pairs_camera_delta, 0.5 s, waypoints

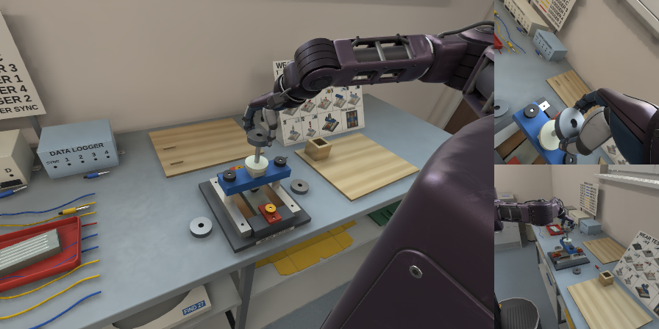R 28 -65 564, -7 79 61, -64 -51 58, 46, tips 14 8 104, 20 67 105, 5 66 105, -8 36 47, -18 35 43. Base. Camera 514, 7 -79 -61

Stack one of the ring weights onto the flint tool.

position x=-1 y=+8 z=+4 grip=-15 thumb thumb_x=+1 thumb_y=+25 thumb_z=-5 index index_x=-1 index_y=-12 index_z=-2 middle middle_x=+0 middle_y=-13 middle_z=-4 ring ring_x=+0 ring_y=-1 ring_z=+0 little little_x=+0 little_y=+0 little_z=+0 | base forward=+0 left=+0 turn_left=+0.0
